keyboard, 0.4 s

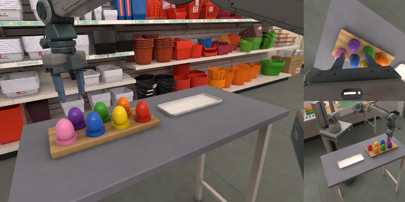R -246 169 528, 0 100 0, 46 0 89, 60. Base. Camera 304, -1 36 93, 100 4 0

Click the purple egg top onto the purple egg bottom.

> d35 r57 s14
